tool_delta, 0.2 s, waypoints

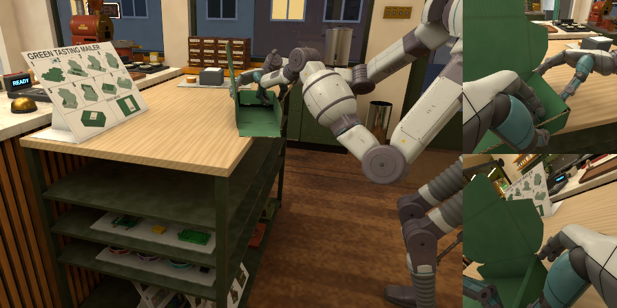R 81 322 1445, 0 48 -88, -100 1 1, 101, tips 21 -5 153, 30 113 156, 6 121 155. L 174 326 1357, 14 84 52, 97 0 -25, 24, tips 21 -38 153, 30 -83 155, 6 -80 154. Base. Camera 1240, 0 39 92, 100 -1 0

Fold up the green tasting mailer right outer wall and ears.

R502512506507500497501t500500500i500502500m500501499 L499499501500500500499t499498500i500500500m500500500 B500500500
